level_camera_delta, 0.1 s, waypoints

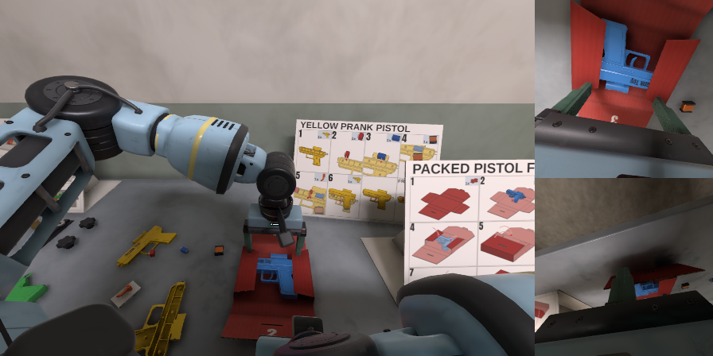R 46 368 104, 2 92 40, -100 0 6, 0. L 16 392 305, -1 100 1, -100 -1 6, 107. Base. Camera 1230, 0 53 85, 100 0 0

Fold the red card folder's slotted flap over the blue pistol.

R499495513496500500501 L498508499500500499501 B500500500
